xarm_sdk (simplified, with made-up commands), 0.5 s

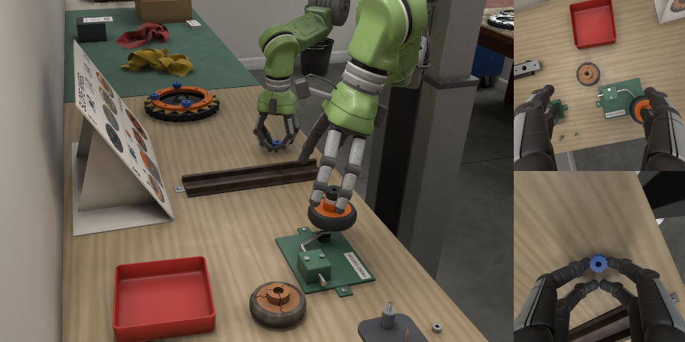R 296 22 836, 0 0 -100, -84 54 0, 20, tips 18 -19 146, 18 17 146, -18 7 143, -18 -9 143. L 399 528 1030, 32 -1 -95, -26 -96 -8, 126, tips 18 74 147, 18 -74 147, -18 -74 147, -18 74 147. Base. Camera 706 1192 1438, -26 -84 -48, -96 29 1
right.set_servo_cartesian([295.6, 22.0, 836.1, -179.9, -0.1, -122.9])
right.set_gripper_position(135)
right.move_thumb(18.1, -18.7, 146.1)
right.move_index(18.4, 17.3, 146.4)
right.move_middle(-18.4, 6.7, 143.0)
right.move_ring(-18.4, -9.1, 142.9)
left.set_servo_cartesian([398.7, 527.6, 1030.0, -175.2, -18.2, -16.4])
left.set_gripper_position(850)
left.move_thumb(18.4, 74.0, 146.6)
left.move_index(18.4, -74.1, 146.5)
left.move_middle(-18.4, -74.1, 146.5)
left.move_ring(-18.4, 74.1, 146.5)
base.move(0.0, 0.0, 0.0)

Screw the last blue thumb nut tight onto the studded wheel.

right.set_servo_cartesian([296.2, 21.9, 848.0, -179.9, -0.1, -122.9])
right.set_gripper_position(27)
right.move_thumb(18.1, 5.2, 135.2)
right.move_index(18.4, -15.4, 129.4)
right.move_middle(-18.4, -15.2, 130.8)
right.move_ring(-18.4, 13.1, 131.0)
left.set_servo_cartesian([398.8, 527.7, 1030.0, -175.2, -18.2, -16.4])
base.move(-0.2, -0.2, 0.0)
